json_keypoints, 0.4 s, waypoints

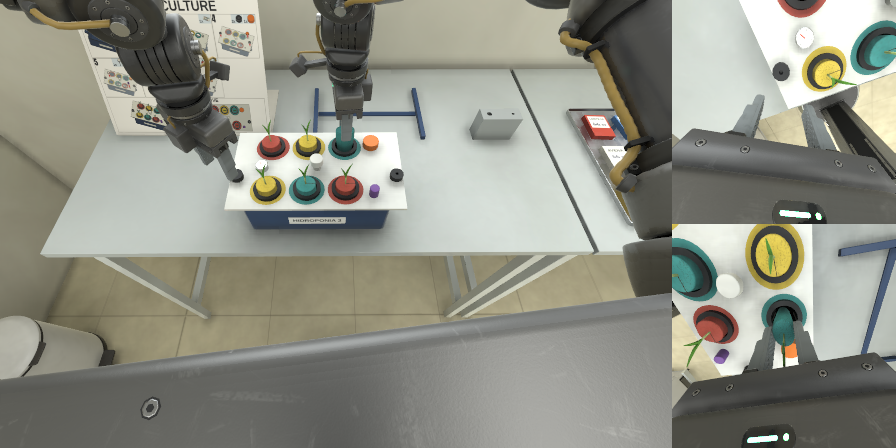R 589 -85 995, 0 -1 -100, 100 -3 0, 26. L 499 160 1022, 0 0 -100, -67 -74 0, 52. Base. Camera 116 -7 1443, 49 -6 -87, -12 -99 0
{"right": {"points": [589.1, -84.4, 1115.2, 565.7, -84.5, 995.3, 611.6, -86.0, 995.1]}, "left": {"points": [498.5, 160.0, 1141.7, 474.5, 133.8, 1021.6, 522.9, 187.0, 1021.8]}, "base": [0.0, 0.0, 0.000]}

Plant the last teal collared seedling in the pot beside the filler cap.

{"right": {"points": [588.9, -84.4, 1082.9, 552.4, -84.0, 963.0, 624.4, -86.4, 962.7]}, "left": {"points": [498.4, 159.7, 1141.8, 474.4, 133.5, 1021.7, 522.8, 186.7, 1022.0]}, "base": [-0.2, 0.0, 0.000]}
